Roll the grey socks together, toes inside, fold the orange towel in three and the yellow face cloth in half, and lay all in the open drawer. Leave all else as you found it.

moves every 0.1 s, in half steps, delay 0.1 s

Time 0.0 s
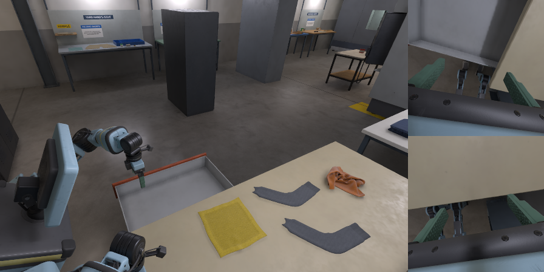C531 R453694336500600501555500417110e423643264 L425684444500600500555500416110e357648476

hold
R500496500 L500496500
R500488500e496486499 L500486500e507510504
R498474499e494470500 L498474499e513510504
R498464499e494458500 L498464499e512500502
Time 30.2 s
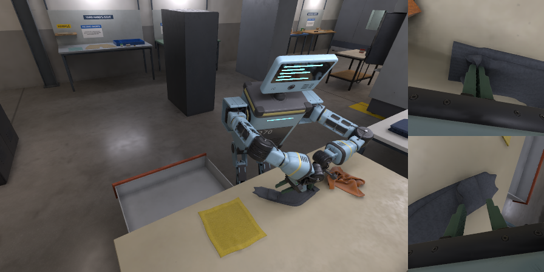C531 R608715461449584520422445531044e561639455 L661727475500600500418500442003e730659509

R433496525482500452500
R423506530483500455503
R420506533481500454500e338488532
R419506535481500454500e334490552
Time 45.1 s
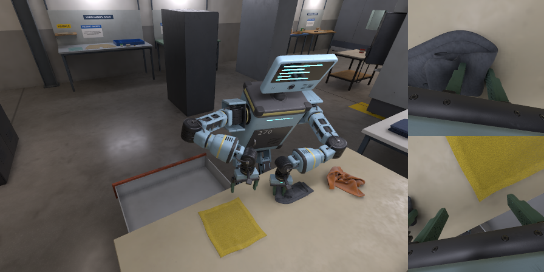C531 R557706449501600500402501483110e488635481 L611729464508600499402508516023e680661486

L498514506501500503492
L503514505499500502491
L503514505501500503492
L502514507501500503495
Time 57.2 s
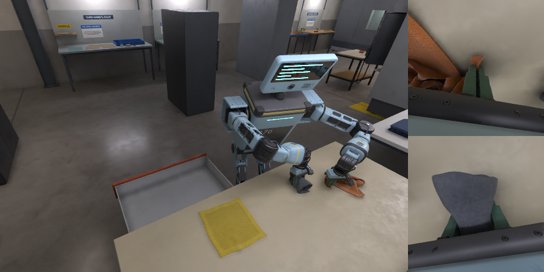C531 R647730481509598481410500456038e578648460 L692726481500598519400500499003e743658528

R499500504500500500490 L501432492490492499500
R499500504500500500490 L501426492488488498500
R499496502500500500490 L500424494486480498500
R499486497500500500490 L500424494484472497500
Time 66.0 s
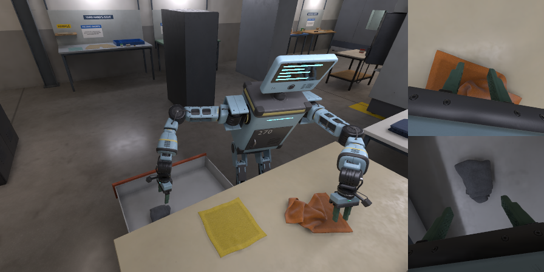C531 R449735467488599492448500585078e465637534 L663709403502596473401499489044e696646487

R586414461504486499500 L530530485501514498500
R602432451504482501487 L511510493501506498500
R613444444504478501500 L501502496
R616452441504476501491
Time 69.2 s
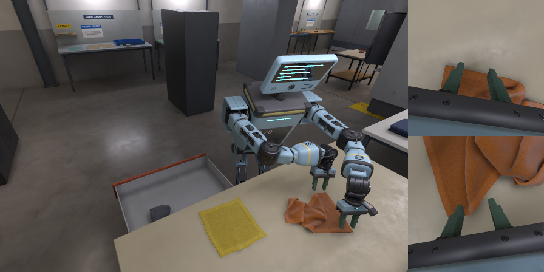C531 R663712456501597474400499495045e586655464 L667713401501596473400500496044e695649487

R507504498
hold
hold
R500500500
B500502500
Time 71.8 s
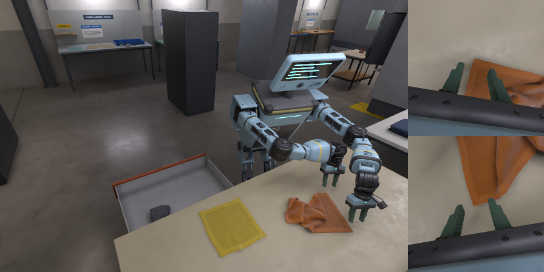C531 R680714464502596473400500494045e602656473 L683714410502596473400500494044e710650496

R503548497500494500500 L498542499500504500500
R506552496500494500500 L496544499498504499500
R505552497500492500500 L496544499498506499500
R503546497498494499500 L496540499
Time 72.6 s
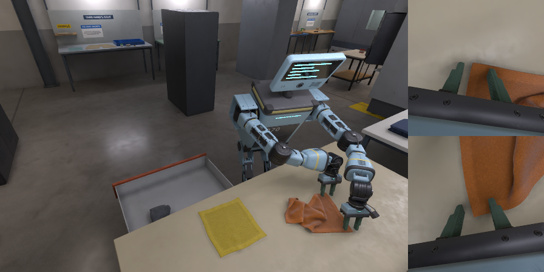C531 R682731463503596473401500487045e604665476 L682729409500596473400500500044e706658496

hold
L501502498
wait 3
L501504498
hold
L501504498
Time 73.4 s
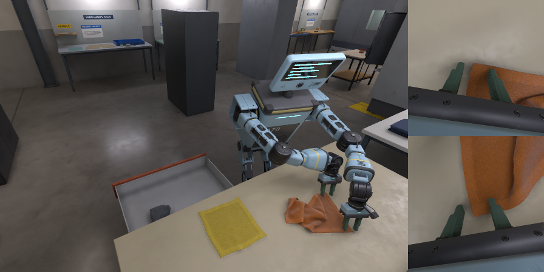C531 R682731463503596472401499486045e604665476 L682729409500596472400500500044e705659496

hold
L501506498
L501506498500500500500
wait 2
R500512500501500498460 L502508501500500500460
R499512502501500498460 L502508501500500500460
R499514502501500498460 L501510503501500498462
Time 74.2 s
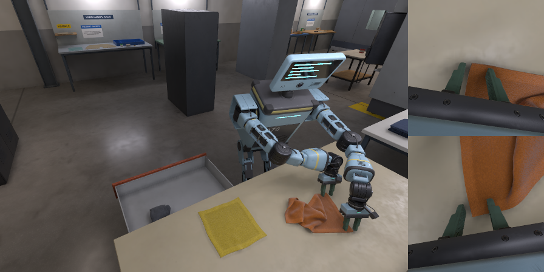C531 R681731463503596472401499486033e604665476 L682729409499596472400499500031e705659496

R501514503 L503510503
hold
R501516504 L505510504
hold
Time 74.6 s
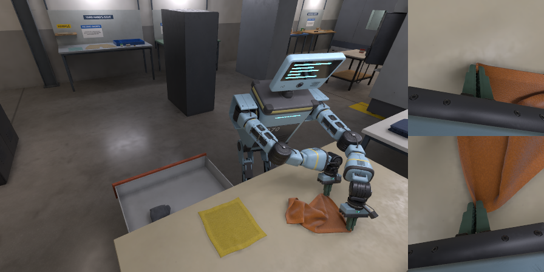C531 R681731464504596472401500486003e604666476 L682729410500596472400500500003e706659496

R501514504 L503510503
R497504503503504499500 L501500503
R494488500503506499500 L499484504
R485456493503512499500 L491454501500498500500
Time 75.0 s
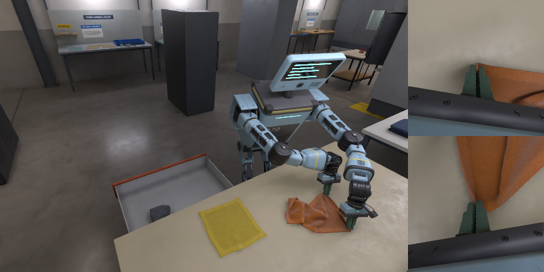C531 R681730464504596472401500488003e603666475 L682728411500596472400500500003e708658497

R480426489501516498500 L485428501500496500500
R483434493500514500500 L486438504
R491460495500510500500e498474493 L492464504
R497484497 L497486501
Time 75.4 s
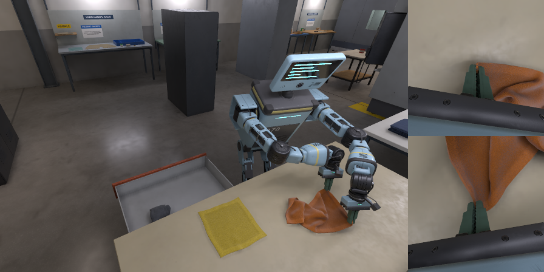C531 R678717462502596473400501497003e600660472 L679716411501596472400500498003e709652496

L500496500500498500500
R499502502
hold
hold
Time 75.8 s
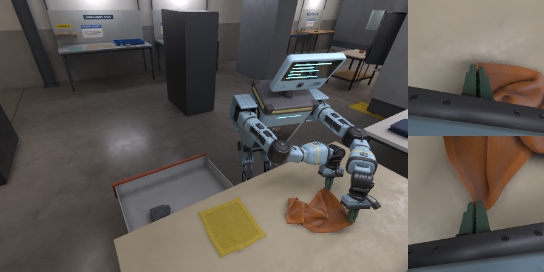C531 R678717462502596473400501498003e600659472 L679716411501596472400500497003e710652496

hold
hold
R500502500
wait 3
R496492501501498503500 L500492500500498500500
R490480499501494504500 L500480500501494503500
R475452494500486506500 L499452502500486506500
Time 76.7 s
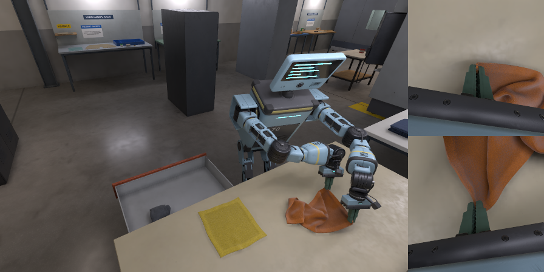C531 R677716462501596473400500496003e599658471 L679715411501596472400500496003e710651496

R461424492501478511500 L501426504501476511500e516458501
R449402488502472513500 L501402504500470513500e520446504
R445394487503468516500 L499396508502468513500e515446505
R444392486501468515500e456422481 L499394508502468513500
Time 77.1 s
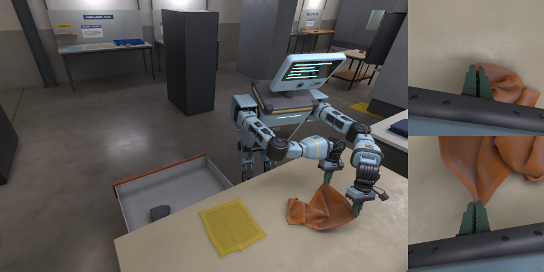C531 R669699460499596473402493479003e591647466 L679698412498596472403492479003e714641497

R443392488501468515500e456400488 L498392506502466513500
R443392488501466517500e455390496 L500394506501466515500
R443392488503466518500e458392505 L500394506501466515500
R445392487503468516500e453392514 L500392506501468515500
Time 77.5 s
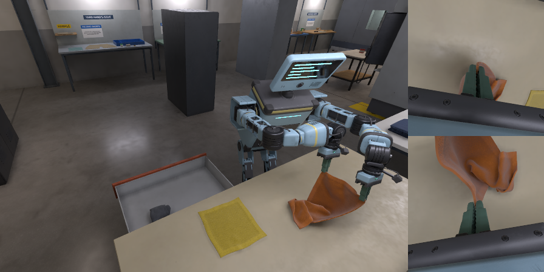C531 R656675457495596473412483455003e582625465 L679675413495596473412483455003e714630498

R444392486501468515500e451400520 L496392507500468515500e491470503
R437398480497466516500e449406528 L486400510497466516500e493452508
R433404474493466517500e445420528 L477406514493466515500
R430404471490468518500e441426533 L467402517489466515500
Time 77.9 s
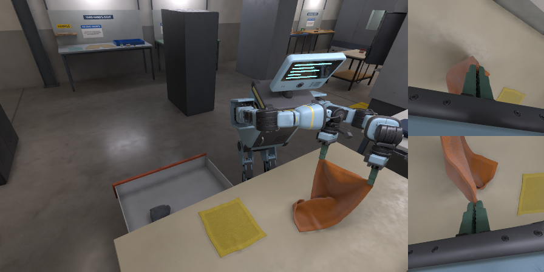C531 R644653453491595470428473436003e570605470 L677652415491595470428473436003e713619500

R428406468488466517500e441438533 L462410519488466517500
R427408466486466518500e438454528 L463410517486466518500
R425410465486466518500e440468525 L463408517486466518500
R425410465488466517500e440474525 L460408519486466517500
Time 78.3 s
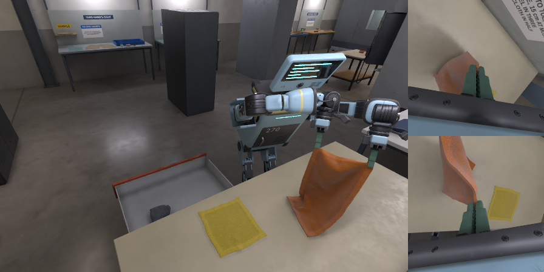C531 R628632446488590458450458424003e557594477 L670632419489590458450458424003e713610504

R424414467488466517500 L457414517486468517500
R418422467487468515500 L444422516487470515500
R408440466487472513500 L431442511489472513500
R397460462490476511500e411512522 L413460508491474510500
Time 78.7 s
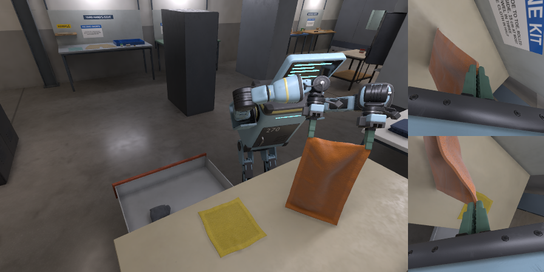C531 R611615438490584447474447419003e542592481 L659615423490584447474446420003e707602506

R390474462491478510500 L401472506491478508500
R393482466494480506500 L399480505491480508500
R406486472494482504500 L413484503492482506500
R437490480494488504500 L441488502494488504500
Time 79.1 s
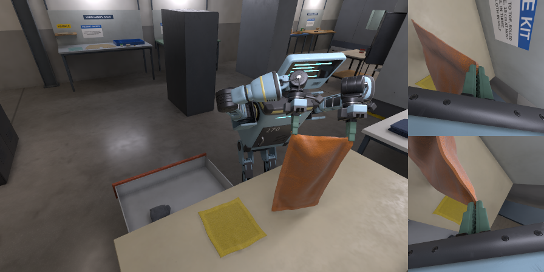C531 R588609430494580441490441420003e523598486 L638609424494580441491440420003e691597505

R468494490 L470494501
R491498495499498502500 L491498501497498501500
L500500500
hold
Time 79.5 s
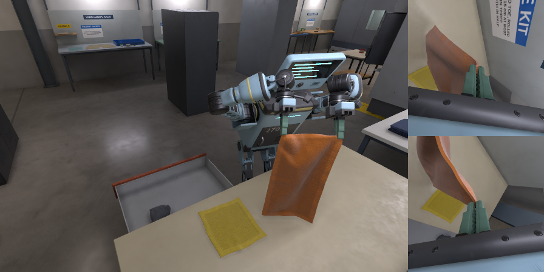C531 R581608428495579439495439421003e520600487 L632608424496579439495438421003e687597505

hold
hold
hold
hold
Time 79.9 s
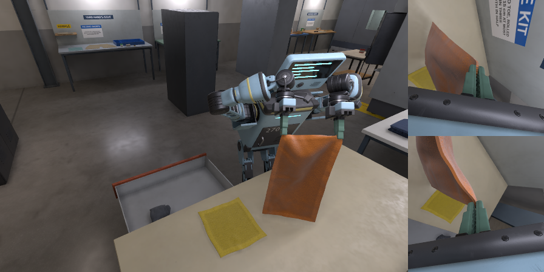C531 R581608428495579439494439421003e520600487 L632608424496579439495438421003e687597505

B501499496
B502497487
B503494477
B505491467
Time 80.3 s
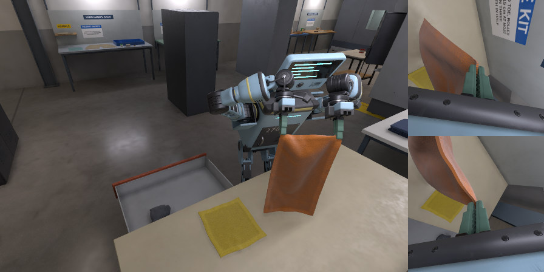C531 R578608429494579439493439421003e516600489 L629608423494579439493438422003e683597502

B506489458
R498500499 B507487449
B508485442
B509483435
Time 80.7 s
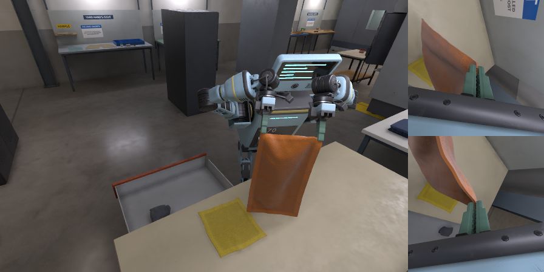C531 R558608431487579440484439422003e505600497 L608608420488579440484439423003e673597493

B509481430
B510480425
B510479421
B511479419
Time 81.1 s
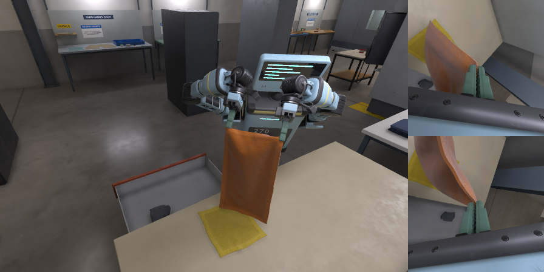C531 R518608444473579445466439428003e480600524 L564608421474579444467438429003e640597475

B511478419
B511478419
B510479420
B510480423
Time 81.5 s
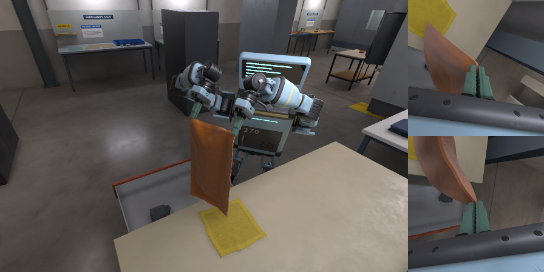C531 R481608466461579453450439439003e464600553 L521608433461579452450438439003e608597467

B509481428
B509482433
B508484439
B508486446
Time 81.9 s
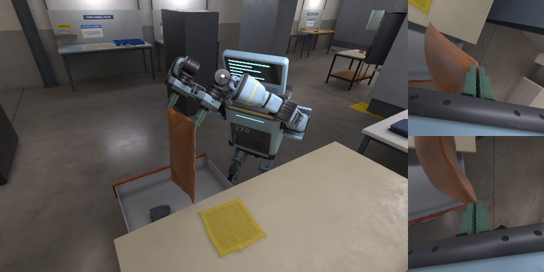C531 R455608492452579462438439451003e456600580 L486608452452579462438438451003e580597467

B506488455
B505491464
B504493473
B503496482
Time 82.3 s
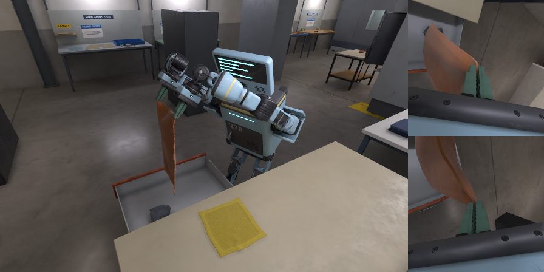C531 R443608509448579468433439458003e455600593 L469608466448579467433438458003e567597468

hold
hold
hold
hold
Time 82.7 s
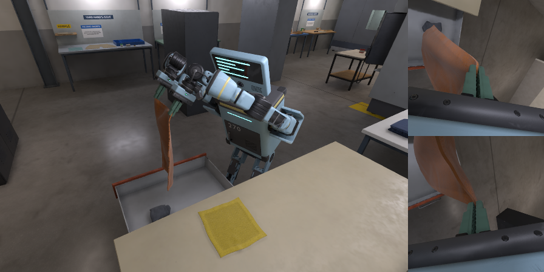C531 R440608514447579470432439460003e455600597 L465608469447579469432438460003e563597469

hold
hold
hold
hold
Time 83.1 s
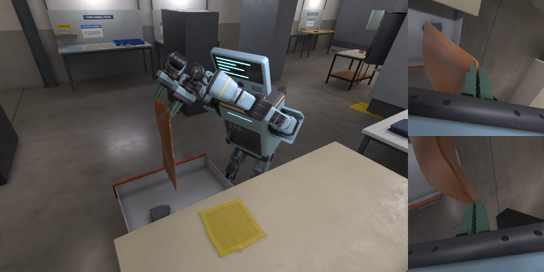C531 R440608514447579470431439460003e455600597 L465608469447579469432438461003e563597469

hold
hold
hold
hold
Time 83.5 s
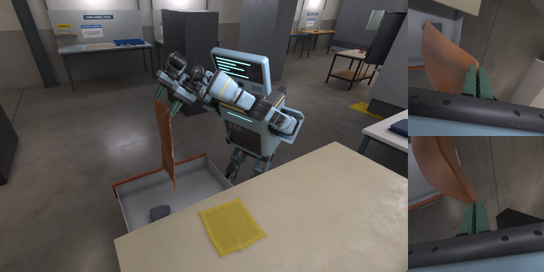C531 R440608514447579470432439460003e455600597 L465608469447579469432438461003e563597469

hold
hold
hold
hold
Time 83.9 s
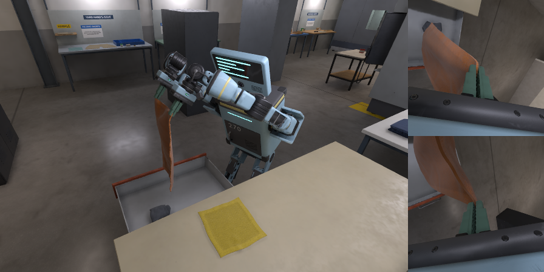C531 R440608514447579470432439460003e455600597 L465608469447579469432438461003e563597469

hold
hold
hold
hold
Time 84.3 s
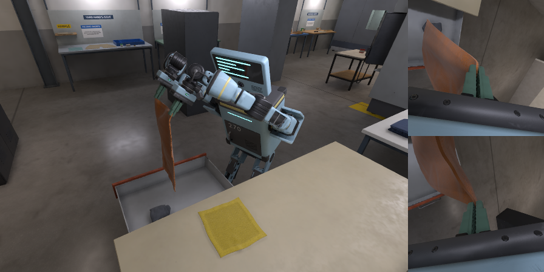C531 R440608514447579470431439460003e455600597 L465608469447579469432438461003e563597469

hold
hold
hold
hold
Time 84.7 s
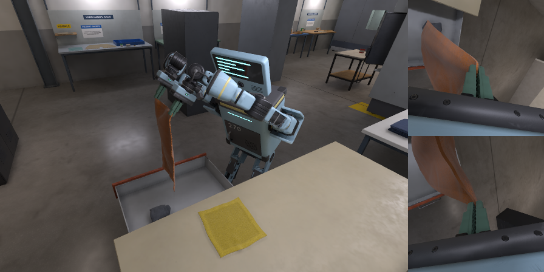C531 R440608514447579470432439460003e455600597 L465608469447579469432438461003e563597469

hold
hold
hold
hold
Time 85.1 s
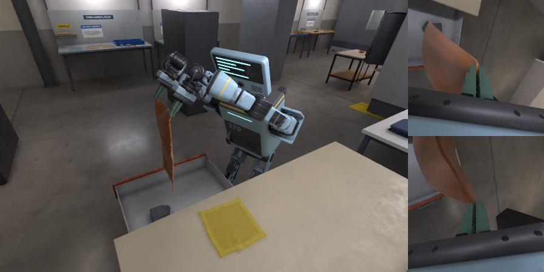C531 R440608514447579470432439460003e455600597 L465608469447579469432438461003e563597469

hold
hold
hold
hold
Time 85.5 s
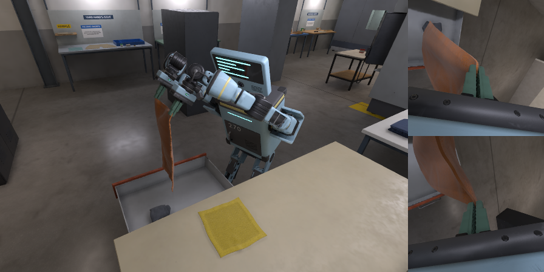C531 R440608514447579470432439460003e455600597 L465608469447579469432438461003e563597469

hold
hold
hold
hold
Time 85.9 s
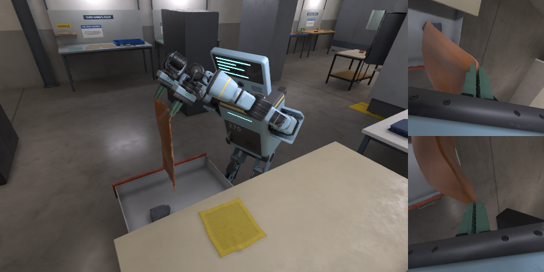C531 R440608514447579470432439460003e455600597 L465608469447579469432438461003e563597469

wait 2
R500508500 L500508500
R500518500501500498500 L500520500501500498500
R498544499504500493500 L498546499504500493500
R496568501506500489500 L498570499506500489500
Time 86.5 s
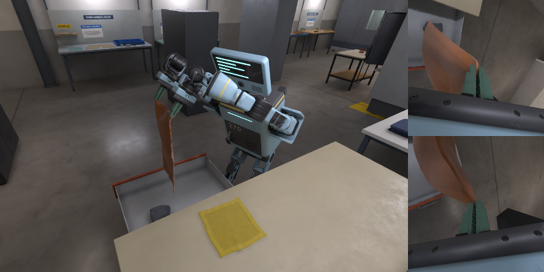C531 R440612514448581471430441460003e453602597 L465612469448580470431440460003e562599467

R494586500506500489500 L496590499506500487500
R496592501506500487500e484534512 L497598501506500487500e495540477
R496596501507500485500e486534510 L499600502508500488500e492538479
R497596501507500485500e485538508 L499600502509500486500
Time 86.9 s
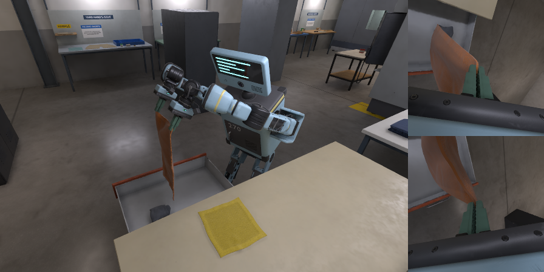C531 R439632514456586475425449457003e450610599 L465633469455586474426448457003e560607462

R496598501506500487500e486538504 L497602501509500486500
R496596501506500487500e487536506 L497600501507502485500
R501592503508500488500 L503596503506502487500
R510588507508500488500 L512592508508500488500
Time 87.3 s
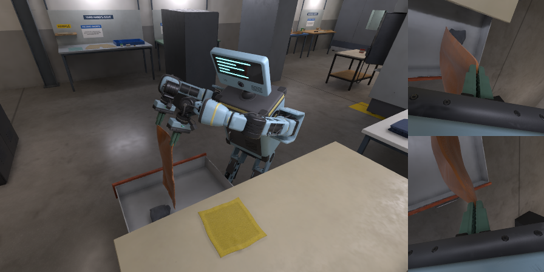C531 R439653514464591479421459454003e447618600 L464654470464591479421459455003e558617460

R530580518507500485500 L530582518509500486500
R548568528507500485500 L548568528509500486500
R562560537509500486500 L564560537507500485500
R567560539509500486500e499514516 L569560539507500485500e522520469
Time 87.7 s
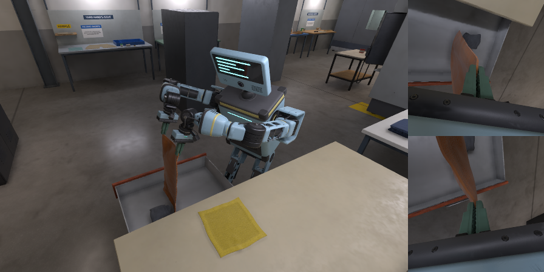C531 R448668520473595484418469453003e446624603 L474670475473595484418469453003e560625454

R567562539508500488500 L569562539509500486500e522520471
R564564537506500489500 L566564536508500488500e519524475
R562568537506500489500 L562568537506500489500e515528480
R560572534506500489500 L560572536506500489500e514532482
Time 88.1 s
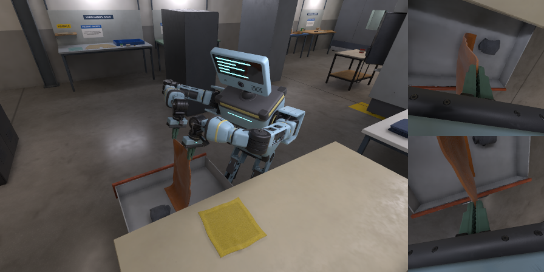C531 R462682528481598489415478451003e445628606 L488684483481598489415478451003e564630449

R552570529506500489500 L553572532506500489500
R539570523505500491500 L541570522505500491500
R509570505 L511570506
R477568486500500500500 L477568486
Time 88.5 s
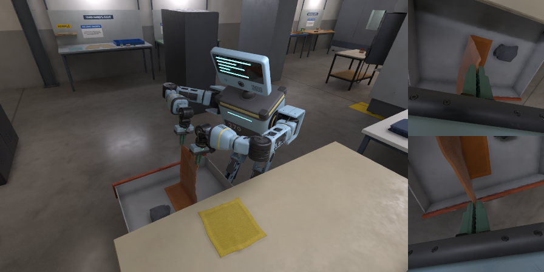C531 R470697533487599492414484451003e444634606 L496699488487599492414484451003e565638447

R452566472499500504500 L452566472499500504500
R440566464497500503500 L440566466498500506500e479534520
R434564462496500505500 L434566462496500505500e474534527
R434564462496500505500 L434566462496500505500e471538533
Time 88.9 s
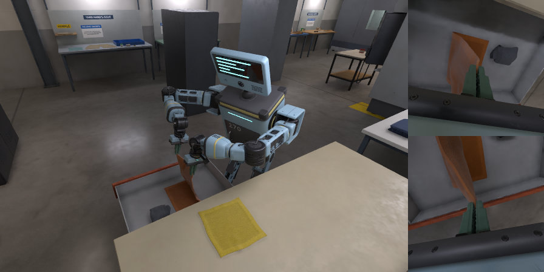C531 R458712526484598491415482451003e444640602 L484714481484598491415482451003e561647451

R434564462496500505500e497520470 L434566462496500507500
R433564460496500507500e498520466 L433564461496500507500
R434564462496500507500e500522462 L434564462498500508500
R441566466496500505500e500528466 L441566466498500506500
